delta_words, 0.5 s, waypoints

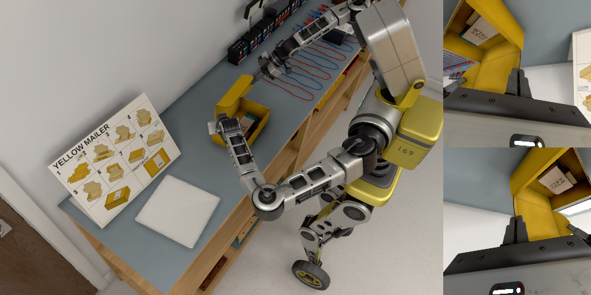R 127 1022 1110, -68 71 -15, 27 6 -96, 2. L -17 1022 867, -20 72 67, -97 -6 -23, 2. Base. Camera 1184, 0 80 60, 100 0 0

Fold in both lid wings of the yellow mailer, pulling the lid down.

R right 5 down 4 near 21 tipnear 1 cw 20 tipleft 3 close 2 L right 19 down 5 away 5 tipaway 3 ccw 20 tipleft 1 close 2 B500500500
